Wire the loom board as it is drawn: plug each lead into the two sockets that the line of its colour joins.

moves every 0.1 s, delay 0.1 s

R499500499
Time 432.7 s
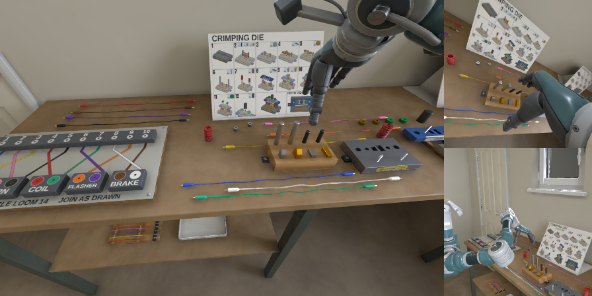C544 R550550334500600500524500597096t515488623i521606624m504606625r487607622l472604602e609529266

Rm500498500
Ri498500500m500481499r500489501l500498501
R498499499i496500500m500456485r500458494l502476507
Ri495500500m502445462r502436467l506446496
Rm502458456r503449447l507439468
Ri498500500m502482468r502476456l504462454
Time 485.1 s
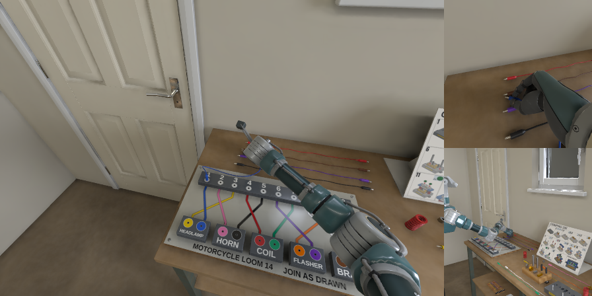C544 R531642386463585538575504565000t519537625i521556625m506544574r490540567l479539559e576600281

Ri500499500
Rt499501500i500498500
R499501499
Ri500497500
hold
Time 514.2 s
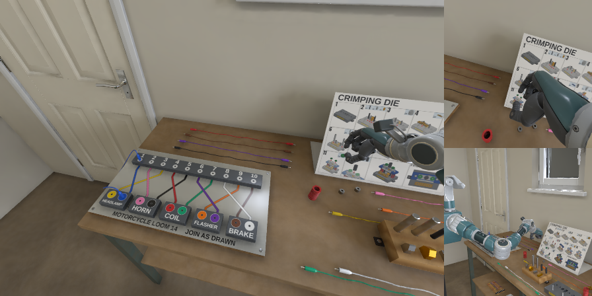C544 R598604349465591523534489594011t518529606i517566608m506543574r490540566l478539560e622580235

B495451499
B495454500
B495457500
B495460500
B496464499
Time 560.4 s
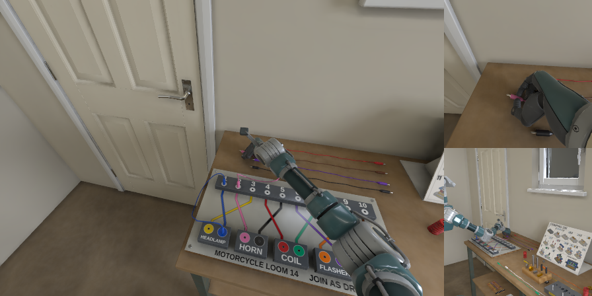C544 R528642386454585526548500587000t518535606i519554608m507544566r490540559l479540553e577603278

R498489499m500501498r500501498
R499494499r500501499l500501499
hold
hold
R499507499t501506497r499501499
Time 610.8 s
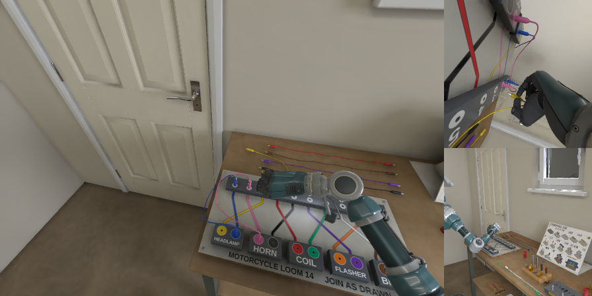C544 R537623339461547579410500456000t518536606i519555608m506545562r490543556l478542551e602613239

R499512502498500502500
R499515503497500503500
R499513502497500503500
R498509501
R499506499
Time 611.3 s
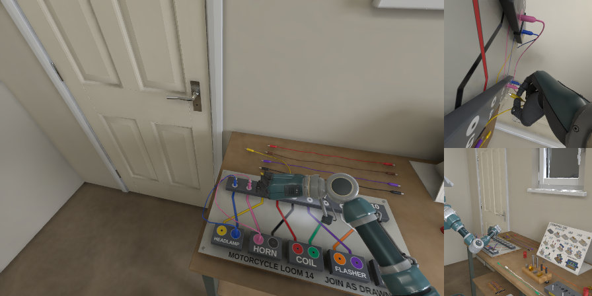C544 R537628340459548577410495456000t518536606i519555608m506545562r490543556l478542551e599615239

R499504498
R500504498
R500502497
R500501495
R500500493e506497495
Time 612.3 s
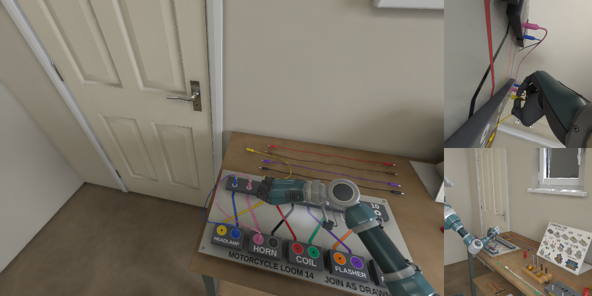C544 R537630337459548577410494456000t518535606i519555608m506545562r490543556l478542551e601615237

R498502501t502512494i502488492
hold
hold
hold
hold
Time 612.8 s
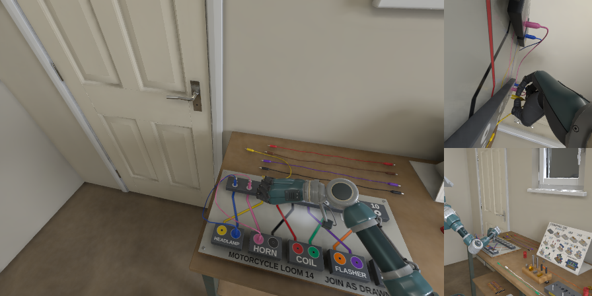C544 R537631338459548577411494456000t517536606i521555609m506545562r490543556l478542551e600615237

hold
hold
hold
R500500498t504519488i502481486m500500501r500499501l501499501
R500501497t506528479i504475477
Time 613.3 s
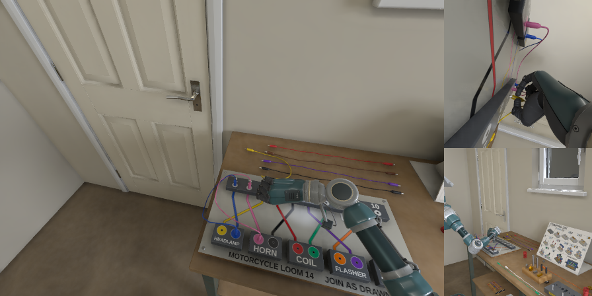C544 R537631338459549577410494456000t517536607i521555609m506545562r490543556l478542551e600615237

R500502497t506529478i505474476
R499502498t507527480i506475478r500501499l500500499
R500503499t508529477i507473475m500500499
R500504499
R499504499i507473476
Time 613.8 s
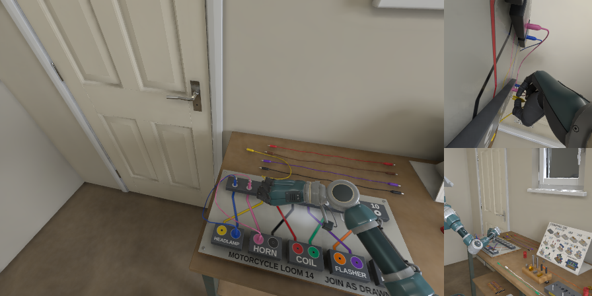C544 R538631337459548577410494456000t516536607i519555609m506545563r490543556l478541551e600615236

R497504499t506530475i507474477
hold
R497504498
hold
hold
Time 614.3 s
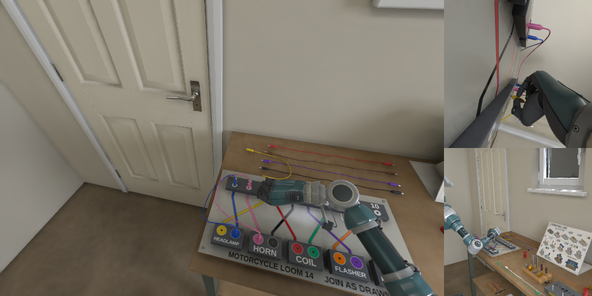C544 R538632338459548577410495456000t518536608i519555608m506545562r490543556l478541551e600615236

hold
R496502498
R495501497
R495502497
R495504497
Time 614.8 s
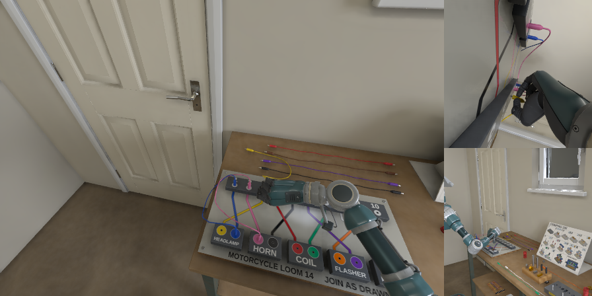C544 R538632337459548578410495456000t518536608i519555608m506545562r490543556l478541551e600615236

R496507497
R496509497499499501500
R497511497498499502500
R498513498
R498512498498500501500t505529476
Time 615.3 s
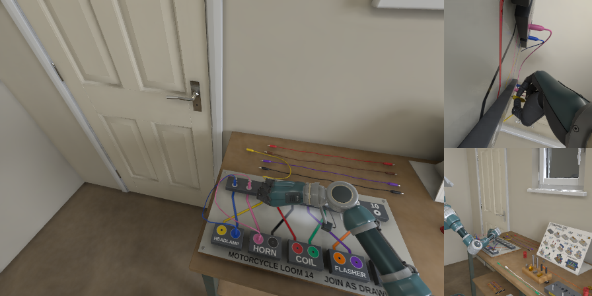C544 R538633338458548577411493456000t517536607i519555609m506545562r490543556l478541551e599616236

R498512498
hold
R497508497t506527478i508472474
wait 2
R496503497500500499500
R496500497500500498500
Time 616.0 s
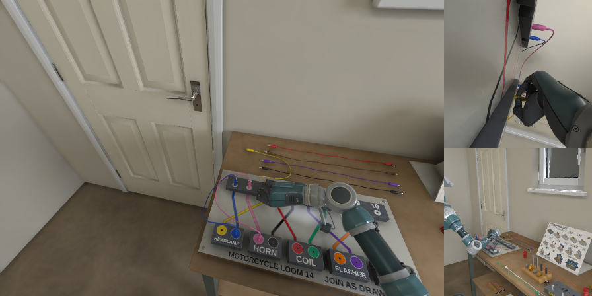C544 R538634338458548577411492456000t516537606i518556610m506545562r490543556l478541551e599616236

R496499497500499498500
hold
hold
R496499497501500500500
hold
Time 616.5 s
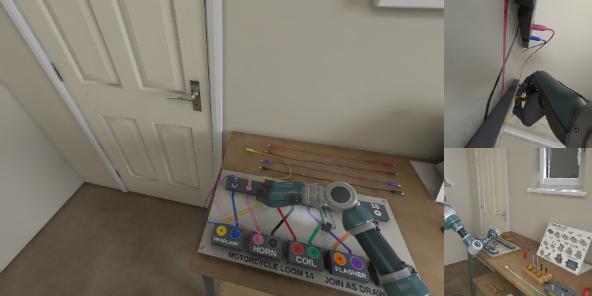C544 R537634337459549577411494456000t516537606i518556610m506545562r490543556l478541551e599616236

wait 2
Rt503515491i504483489
Rt500501500i500499500
Rt500499500i500501500
Rt500499500i500503500
Rt500499499i499504500
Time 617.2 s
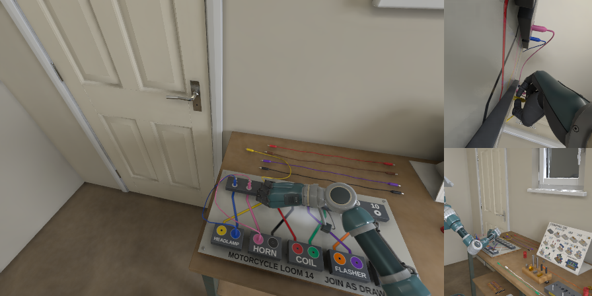C544 R537634337459548577411495456000t516535607i518555610m506545562r490543556l478541551e599616236

Rt500498499i499504500
Rt501493500i499508499m500499504r500498504l500500502
Rt501491500i499507499m500499506r500499503l500499503
Rt502494500i500505499m500500506r500498507l501498506
Rt501500500i500502499m500500506r500500504l501499503
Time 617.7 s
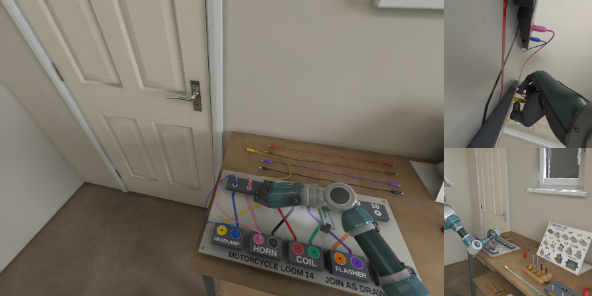C544 R537634337459548577411494456012t517527607i517565609m506544567r490542559l478541553e599616236

Rm500500506r500500504
Rr500500502l500500502
R501496495m500500503r500500502
R505491488r500500502
R507484484498501499500r500499502l500500502
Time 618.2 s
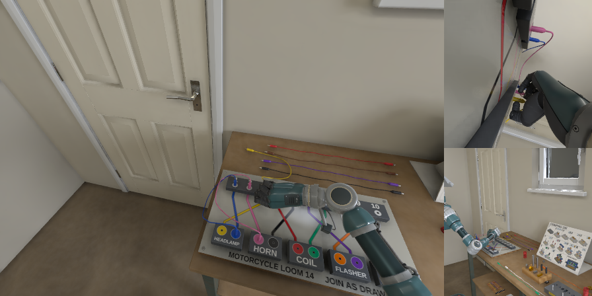C544 R538633336459548577411494456012t517528607i517566608m506543574r490541564l478540557e600616235

R506480485496502499500
R503476491492504498500
R499474499487507498500
R496472505483508498500
R494471507482509498500
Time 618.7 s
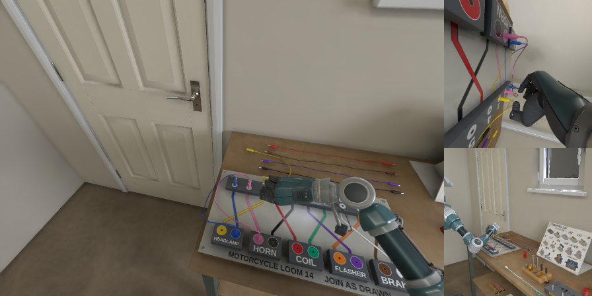C544 R540622332466560572407491464011t517528607i517566608m506543574r490540566l478540559e606610234

R494471508482509499500
R494471508481509500500
R494474510481508501500
R494476513481508501500
R494480514482509501500
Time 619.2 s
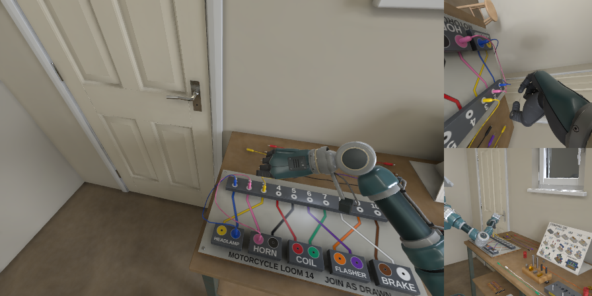C544 R538609336477581553403483483011t517528607i517566608m506543574r490540566l478540559e608601249

R494484513482509502500
R494489512482508503500
R495492511482508504500
R495494511482509505500
R496495511483509506500
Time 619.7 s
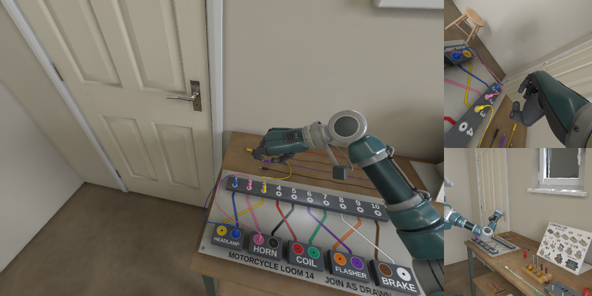C544 R536603342479594528403477504011t517528607i517566608m506543574r490540566l478540559e603595263

R496495512483509506500
R496496513483509506500
R495497514484509507500
R495499514485509508500
R495500515485510509500
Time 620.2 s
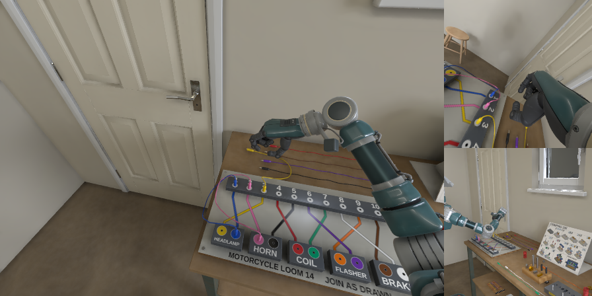C544 R534602348470595503409470528011t517528607i517566608m506543574r490540566l478540559e598592271

R494500516485511509500
R494501517486512509500
R494501518488512509500
R495501518489513509500e493500506
R494501518489514509500
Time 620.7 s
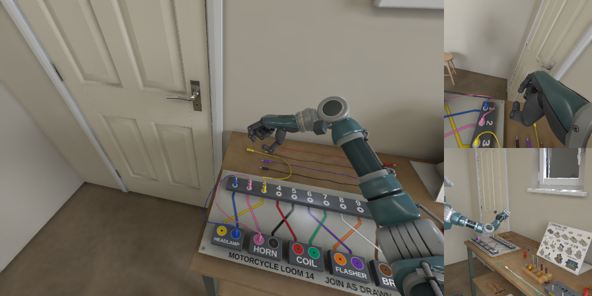C544 R532602356454588488422466553011t517528607i517566608m506543574r490540566l478540559e592592276

R494501518490516508500
R493501519491516508500
R492501519492517507500
R492501518493518506500
R492501518494519504500
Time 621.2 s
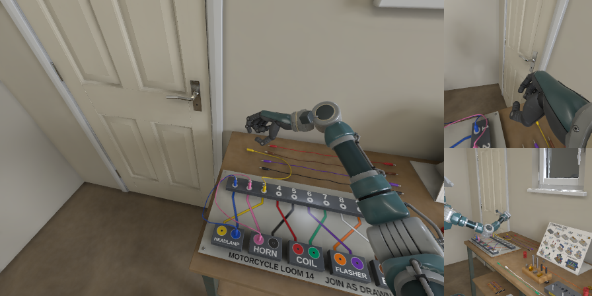C544 R528603366439578489446468578011t517528607i517566608m506543574r490540566l478540559e589593277

R492500518495519502500
R492500517495519501500
R492500517495520500500
R492500516494520500500
R491499516494520499500
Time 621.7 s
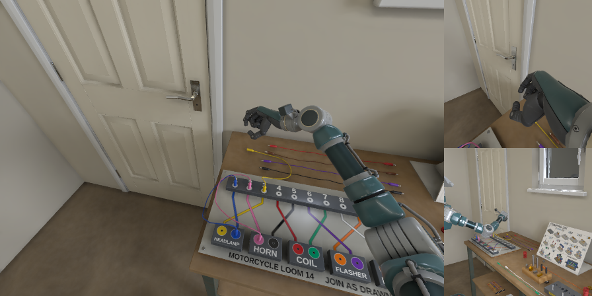C544 R525603376435576503476476594011t517528607i517566608m506543574r490540566l478540559e589594277

R491500516494519498500
R491499516493519497500
R491500516493519497500
R491500516493519497500
R491500516492518497500
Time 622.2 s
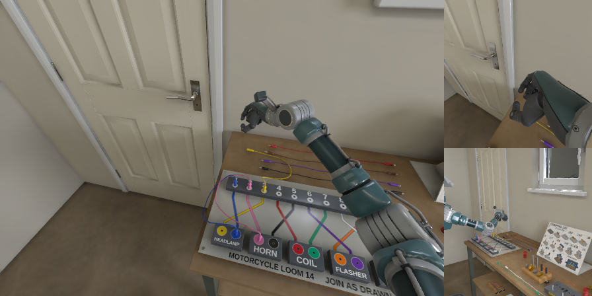C544 R521603385442580515509487599011t517528607i517566608m506543574r490540566l478540559e585591282

R491500516491518497500e479486518
R492500514492516497500
R494500511494513498500
R496499507496509499500
hold
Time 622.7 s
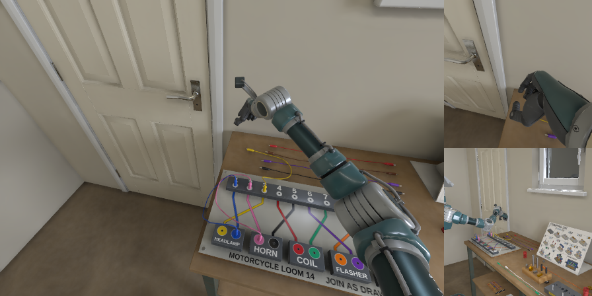C544 R519604393450584520535499594011t517528607i517566608m506543574r490540566l478540559e576585290

hold
hold
hold
B500496500
B500486500
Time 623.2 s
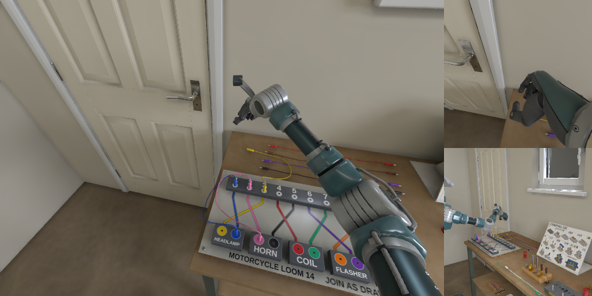C544 R518604393450585520537500593011t517528607i517566608m506543574r490540566l478540559e574584291

B500472500
B499461500
B499456500
B499460500
B500470500
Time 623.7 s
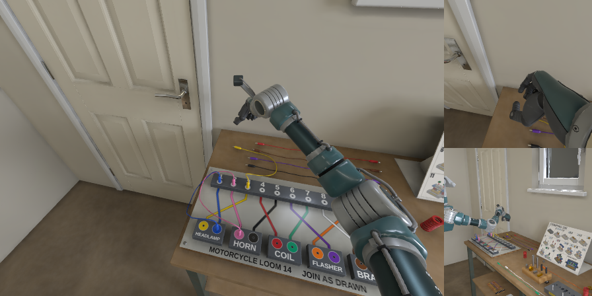C544 R519604393450584520537500593011t517528607i517566608m506543574r490540566l478540559e572584291

R495500500 B500484500
hold
hold
hold
hold
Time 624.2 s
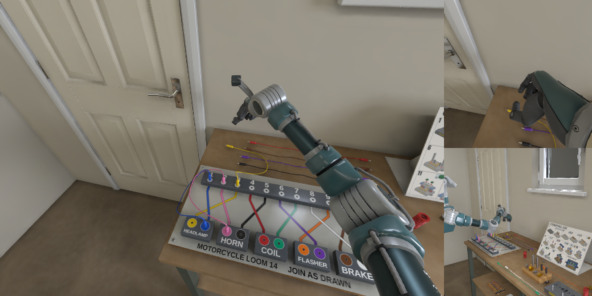C544 R517604394451585520537500593011t517528607i517566608m506543574r490540566l478540559e574584291

hold
hold
hold
hold
R499510499
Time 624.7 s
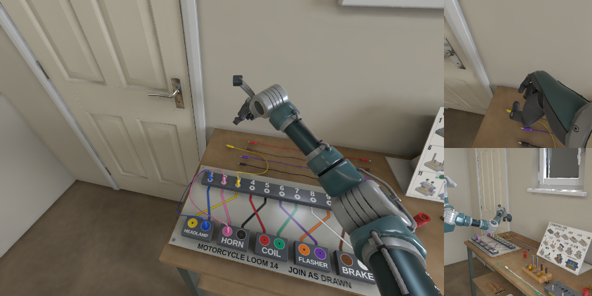C544 R518604393450585520537500593011t517528607i517566608m506543574r490540566l478540559e574584291

R499522500
R500537500
R499544501
R499549501
R498546501
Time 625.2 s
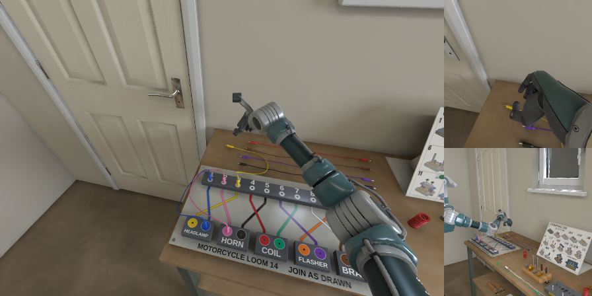C544 R518619394450585520537500593011t517528607i517566608m506543574r490540566l478540559e573590288

R498537500500501500500e493511497
R499527500
R500517500
R499511499
R499504499
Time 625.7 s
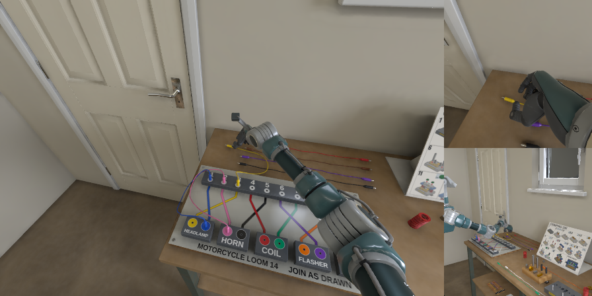C544 R518635394450585520537500593011t517528607i517566608m506543574r490540566l478540559e570596286

R499501499
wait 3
R495505502
R490511506500501499500
R487516508
R488517507
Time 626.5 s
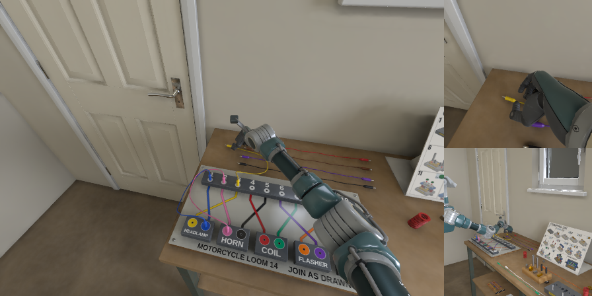C544 R517638396451585520538500593011t517528607i517566608m506543574r490540566l478540559e566597287

R492514504500501500500
R495511502
R498508501
R499508500
R499505499l501499501
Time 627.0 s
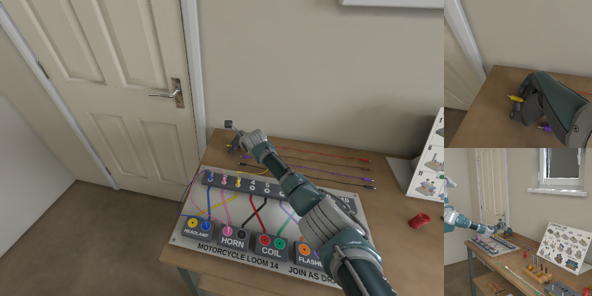C544 R514645398451585520539500592011t517528607i517566608m506543574r490540566l478540559e560597289

hold
hold
Rt500501500i500498500
Rt500505500i501495500
hold
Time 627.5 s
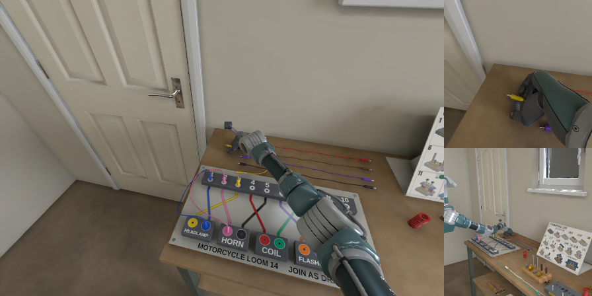C544 R514646398451585520538500592011t518528606i517566608m506543574r490540566l479539560e559597289

Ri501495500
Ri500495500
Ri500495500
Rt499502500i500495500
Rt499503500i500495500
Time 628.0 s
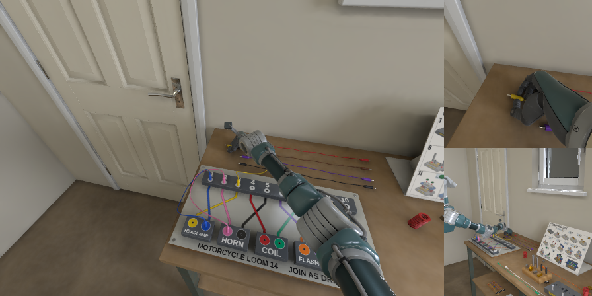C544 R514646398451585520539500592002t518533606i518558608m506544574r490540566l479539560e559597289

Rt500503500i501495500
Rt500502499i501497498l500500499
Rt501507496i502493495m500500497r500500497l500500498
Rt501511494i502489493l501500497
Rt501512494i502488493m500500497r500500497
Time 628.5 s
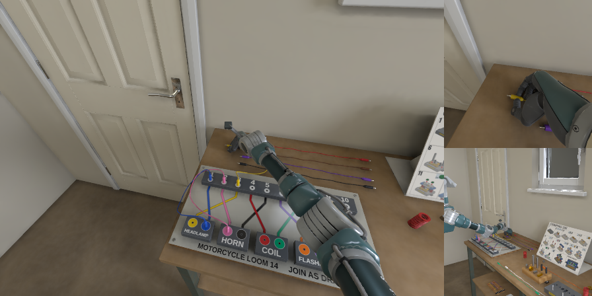C544 R514646398451585520539500592000t518535606i519555608m506544574r490540565l479539559e559597289

Rm500500497r500500497l501501497
Rm500500497r500500497
R499498498m500500497r500500497l500500498
R499494498m500500497r500500497l500500498
R499488499t501511494i502489493m500500497l500500498
